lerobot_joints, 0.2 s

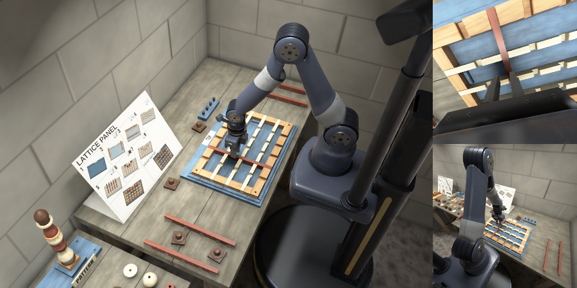R joints -12 40 108 -1 33 12, 415 75 75, -1 -1 -100, 0 -100 1, 24. Torso joints 539. Base. Camera 36 1026 1227, 30 -61 -73, -90 -43 -1
{"j1.pos": -12.0, "j2.pos": 39.7, "j3.pos": 108.0, "j4.pos": -0.6, "j5.pos": 32.8, "j6.pos": 12.3, "grip.pos": 22, "t1.pos": 538.8, "forward.pos": 0.0, "left.pos": 0.0, "turn_left.pos": 0.0}

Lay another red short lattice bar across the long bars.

{"j1.pos": -17.9, "j2.pos": 39.3, "j3.pos": 106.0, "j4.pos": -0.5, "j5.pos": 35.2, "j6.pos": 18.1, "grip.pos": 29, "t1.pos": 538.7, "forward.pos": 0.0, "left.pos": 0.0, "turn_left.pos": 0.0}
